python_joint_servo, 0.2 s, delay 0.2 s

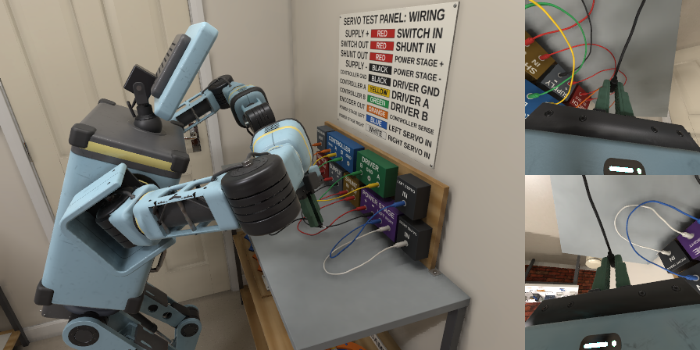R joints 144 45 -105 119 -91 101 -52, 467 -263 163, 22 -37 -90, 85 52 -1, 10. L joints 141 15 -99 104 -86 97 -38, 474 65 166, 28 27 -92, -82 57 -8, 11. Torso joints 408. Base. Camera 201 -887 594, 21 89 -41, 96 -26 -7
right.servo_j([2.506, 0.783, -1.838, 2.085, -1.589, 1.767, -0.900])
right.gripper.move(0.010)
left.servo_j([2.454, 0.267, -1.735, 1.824, -1.493, 1.690, -0.660])
left.gripper.move(0.011)
torso.move(0.408)
base.move(0.000, 0.000, 0.000)

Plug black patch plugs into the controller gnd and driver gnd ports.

right.servo_j([2.503, 0.628, -1.779, 1.850, -1.639, 1.623, -1.392])
right.gripper.move(0.001)
left.servo_j([2.433, 0.294, -1.675, 1.662, -1.620, 1.536, -1.207])
left.gripper.move(0.000)
torso.move(0.406)
